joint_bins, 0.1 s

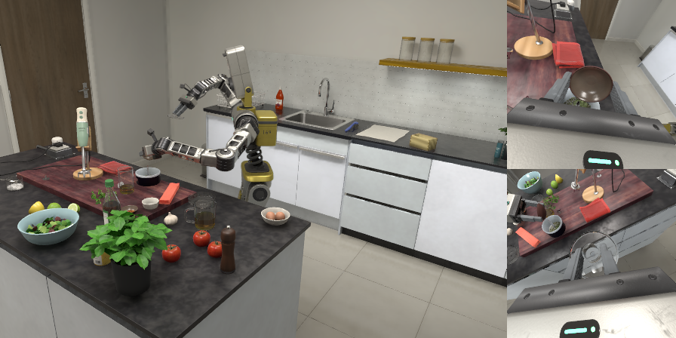R joints 143 60 -117 133 -93 47 46, 422 -122 299, 65 44 -62, 56 -83 0, 31. L joints 58 65 -54 94 -57 47 -51, 540 219 182, 46 -79 -42, -86 -50 0, 70. Torso joints 473. Base. Camera 258 2146 831, -12 -93 -36, -99 11 3

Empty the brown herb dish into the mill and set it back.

128 128 128 128 128 128 128 49 132 142 126 138 120 137 140 140 128 128 128 128
